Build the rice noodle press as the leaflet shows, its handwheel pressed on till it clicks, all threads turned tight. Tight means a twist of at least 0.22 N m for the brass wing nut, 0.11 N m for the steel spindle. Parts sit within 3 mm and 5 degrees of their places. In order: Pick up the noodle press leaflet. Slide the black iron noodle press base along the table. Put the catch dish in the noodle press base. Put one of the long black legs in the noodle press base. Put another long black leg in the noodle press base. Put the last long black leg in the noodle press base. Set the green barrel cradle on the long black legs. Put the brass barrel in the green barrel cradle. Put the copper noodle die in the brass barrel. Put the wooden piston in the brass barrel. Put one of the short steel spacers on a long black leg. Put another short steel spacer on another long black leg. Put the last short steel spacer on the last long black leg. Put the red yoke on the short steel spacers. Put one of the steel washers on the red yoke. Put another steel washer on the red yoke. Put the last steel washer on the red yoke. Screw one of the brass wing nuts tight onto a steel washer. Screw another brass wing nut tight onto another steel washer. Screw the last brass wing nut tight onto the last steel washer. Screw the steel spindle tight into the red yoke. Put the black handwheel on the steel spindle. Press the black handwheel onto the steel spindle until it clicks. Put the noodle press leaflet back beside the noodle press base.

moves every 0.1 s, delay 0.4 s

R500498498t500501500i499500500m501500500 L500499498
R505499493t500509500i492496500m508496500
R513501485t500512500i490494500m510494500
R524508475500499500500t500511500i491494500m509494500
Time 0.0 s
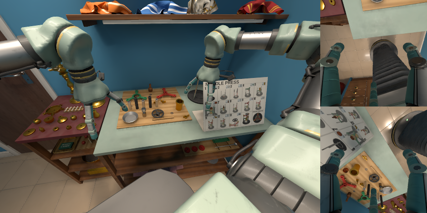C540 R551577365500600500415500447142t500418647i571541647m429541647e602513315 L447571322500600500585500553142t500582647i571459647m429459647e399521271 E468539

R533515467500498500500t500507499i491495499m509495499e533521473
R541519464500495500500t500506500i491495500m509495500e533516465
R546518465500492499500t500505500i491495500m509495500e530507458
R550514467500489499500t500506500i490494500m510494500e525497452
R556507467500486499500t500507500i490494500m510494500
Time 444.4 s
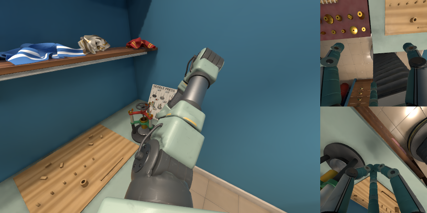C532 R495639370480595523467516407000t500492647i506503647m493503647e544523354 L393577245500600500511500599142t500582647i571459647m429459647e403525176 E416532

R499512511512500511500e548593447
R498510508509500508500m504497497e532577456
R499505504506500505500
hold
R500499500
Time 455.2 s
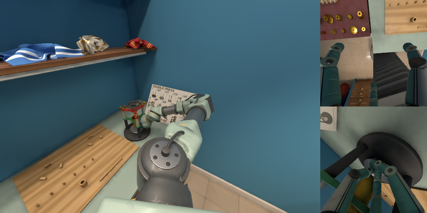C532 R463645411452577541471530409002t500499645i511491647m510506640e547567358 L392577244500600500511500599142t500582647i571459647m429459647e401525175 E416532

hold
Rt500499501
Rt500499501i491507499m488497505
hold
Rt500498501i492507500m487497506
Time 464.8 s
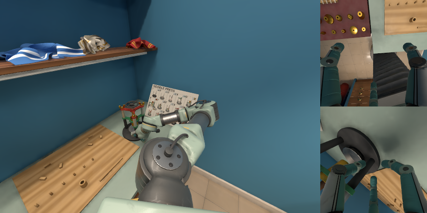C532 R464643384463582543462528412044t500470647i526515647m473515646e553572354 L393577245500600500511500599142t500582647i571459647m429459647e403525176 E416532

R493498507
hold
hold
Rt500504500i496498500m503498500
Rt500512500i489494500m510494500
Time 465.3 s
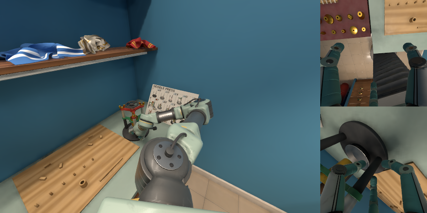C532 R460643389463582543462528412044t500470647i526515647m473515646e549572357 L393577245500600500511500599142t500582647i571459647m429459647e403525176 E416532

Rt500512500i489494500
Rt500505500i495497499m510494500
Rt500505500i495497499m504498500
Rt500500499i499499499m504498500
Rt500514493i482489490m516491491
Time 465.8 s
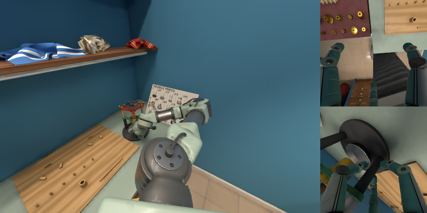C532 R458642390462582543462528412030t500478647i520512647m479512647e547572358 L393577245500600500511500599142t500582647i571459647m429459647e403525176 E416532

Rt500526484i468481476m530483477
R501498500t500532478i462478466m536479467
Ri462478466
Rt500532478i462477465m535479467
Rt500533477i461477463m536478465
Ri460476462m537477464
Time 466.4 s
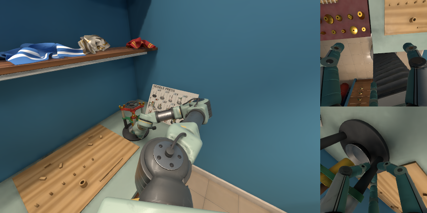C532 R459643390463582543462528412018t500483646i515509646m486508646e547572358 L393577245500600500511500599142t500582647i571459647m429459647e403525175 E416532

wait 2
R500495500
R500492502
R499489504
R498488506
R497488509
R496488512t500531478i461476463m535476465
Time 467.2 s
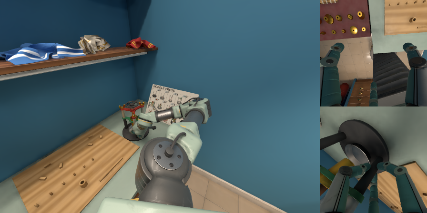C532 R459643390463583542462528412018t500483646i515509646m487509645e547571358 L393577245500600500511500599142t500582647i571459647m429459647e403525175 E416532

R494488516t500529479i461476465m534476466
R493489520t500527481i461476466m533475468
R491490524i461475466
R490491528t500524483
R488492531i458471464m531470467
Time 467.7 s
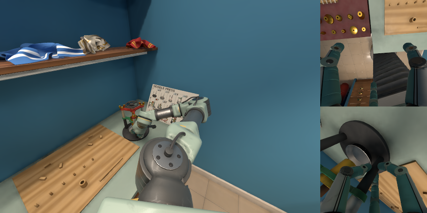C532 R459642391465585540462526411018t500486645i516511646m488512646e546570359 L393577245500600500511500599142t500582647i571459647m429459647e403525175 E416532

R488493534
R486494536
R486494539506500504500
R487494533
R492494525
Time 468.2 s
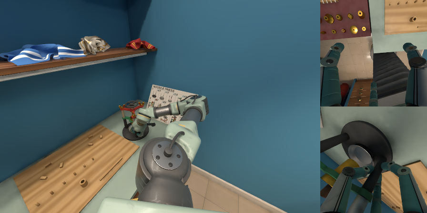C532 R457641396465585539463525411021t500493642i520518647m492520646e543569362 L393577246500600500511500599142t500582647i571459647m429459647e402525178 E416532

R494493522
R494494522
R494494522
R494494521
R495497518
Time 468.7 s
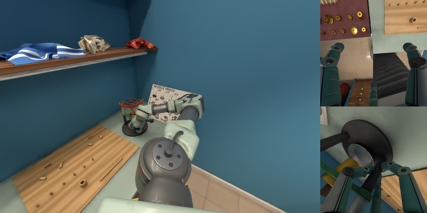C532 R455641404464585539463526411021t500492642i520518647m491519646e540568363 L393577245500600500511500599142t500582647i571459647m429459647e403525176 E416532

R496499514i456469463m531468466
R497502509
R498504506
R499505504
R500505502t500524482i456470462m533469464
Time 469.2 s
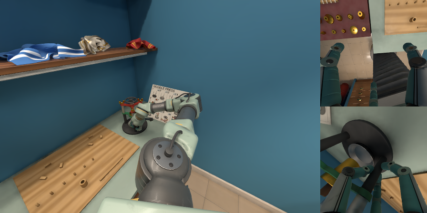C532 R453641409464585540463526411021t500492642i520518647m491519646e537568365 L393577246500600500511500599142t500582647i571459647m429459647e403525177 E416532

Rt500526480i457471460m534470462
Rt500528479i457472461
Ri458473462
R501502504
hold
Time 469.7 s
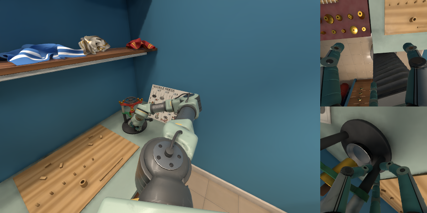C532 R452642410463584541463527411019t500489644i518514646m489515646e537568365 L393577246500600500511500599142t500582647i571459647m429459647e403525177 E416532

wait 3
R501500501t500530478i459474464m536474463
R502499499t500523484i467479475m530479474
R502499498t500509495i487492494m512492493
R502499498t500499500i500501500m499500500
Rt500498500i502501500m498501500
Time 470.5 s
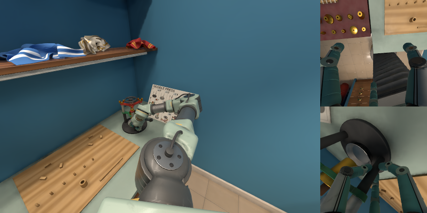C532 R452642409463583541463527411018t500487644i517512646m488513646e537569364 L393577245500600500511500599142t500582647i571459647m429459647e403525177 E416532

Rt500498500i503502500m498501500
Rt500497500i504502500m497502500
Rt500488501i509504501m489503500
Rt500488502i506502501m490501500
Ri504500500m492500500
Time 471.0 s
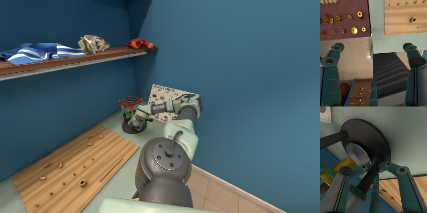C532 R452642409463582543462528412022t500485645i517513646m486514647e538569363 L393577245500600500511500599142t500582647i571459647m429459647e403525175 E416532

Rt500496501i501499500
R502498498m498499500
R507498492
R513498486
R519496478
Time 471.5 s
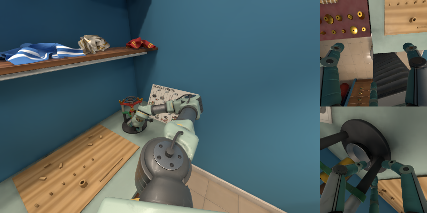C532 R453642408462582543462529412042t500472646i525516647m476516647e538569363 L393577245500600500511500599142t500582647i571459647m429459647e403525175 E416532

R522494475499500499500
R519491478495500496500
R513490485490500491500
R507489490486500488500
R504489492485500486500
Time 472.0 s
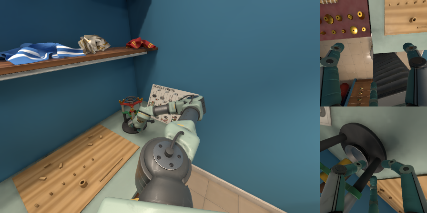C532 R456642405462582543462529412044t500471647i526515646m474515647e542570361 L393577245500600500511500599142t500582647i571459647m429459647e403525175 E416532

R505489492484500486500
R506489492484500486500
R506489492484500486500
R506489492485500486500
R505489492485500487500
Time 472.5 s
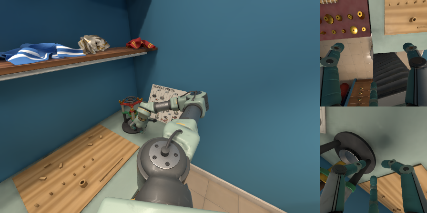C532 R461639398473591532465521409044t500471647i526515646m474515647e542563362 L393577245500600500511500599142t500582647i571459647m429459647e403525176 E416532

R506488493485500487500m501500500
R512482499489503491500t500505499i494496498m507496498e488497505
R519475507494507495500t500501500i499499500m502499500e502498499
R526467515498513499500t500507498i492495497m508495497
R528463519500518500500t500499501i502501501m498501501
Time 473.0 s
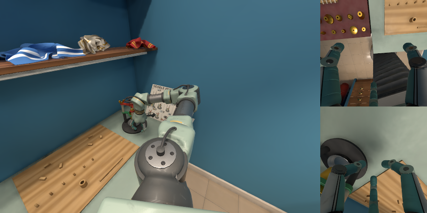C532 R464635395492599510467507406044t500471647i526515646m474515647e533558366 L393577245500600500511500599142t500582647i571459647m429459647e403525175 E416532

R525467518500516500500t500498501i502501501
R518474514501511500500
R510484508
hold
hold
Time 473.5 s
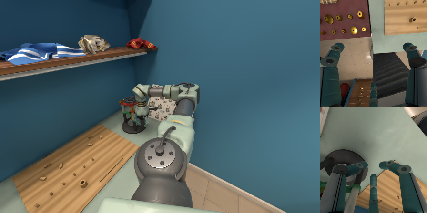C532 R472625398500600499457499410032t500475646i520512645m480512645e535556366 L393577245500600500511500599142t500582647i571459647m429459647e403525175 E416532

hold
hold
B499497500
B494488500
B488474500
